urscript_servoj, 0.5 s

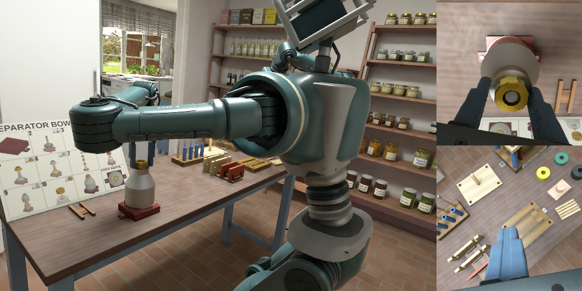R joints 133 75 -99 131 -96 103 79, 388 -345 366, 50 -28 -82, -49 -87 0, 0. L joints 77 59 -75 114 -95 97 -139, 411 259 162, -1 1 -100, 23 97 1, 44. Torso joints 348. Base. Camera -257 727 470, 61 -74 -28, -75 -65 10
servoj([2.3189, 1.3092, -1.7235, 2.2829, -1.6673, 1.7985, 1.3806]) # right
rq_move(255) # right
servoj([1.3422, 1.0360, -1.3083, 1.9969, -1.6500, 1.6925, -2.4273]) # left
rq_move(154) # left
set_torso([0.348])
set_base([0.000, 0.000, 0.0000])

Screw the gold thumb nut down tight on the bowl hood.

servoj([2.3188, 1.3105, -1.7236, 2.2829, -1.6677, 1.7980, 1.3795]) # right
rq_move(247) # right
servoj([1.3237, 1.0357, -1.2845, 1.9935, -1.6527, 1.6984, -1.8826]) # left
rq_move(197) # left
set_base([0.000, 0.000, -0.0001])
